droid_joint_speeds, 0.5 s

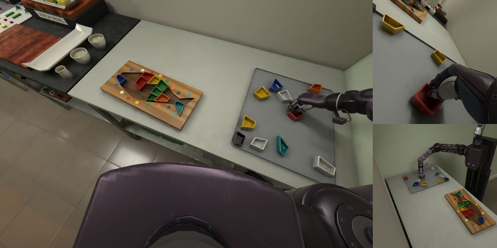R joints 78 80 -101 74 138 -49 -77, 446 -438 25, 4 4 -100, 69 72 5, 0, tips 13 32 106, 20 45 106, 5 45 106, -8 33 55, -18 33 50. Torso joints 670. Base. Camera 110 3 508, 41 5 -91, 11 -99 0

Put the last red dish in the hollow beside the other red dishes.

[0.18, 0.10, 0.11, 0.12, -0.23, -0.19, 0.27, 1.00, 0.004, 0.024, -0.012, -0.003, -0.008, -0.005, -0.001, -0.009, -0.007, 0.000, 0.000, -0.008, 0.002, 0.000, -0.004, 0.000, 0.000, 0.000, 0.000]
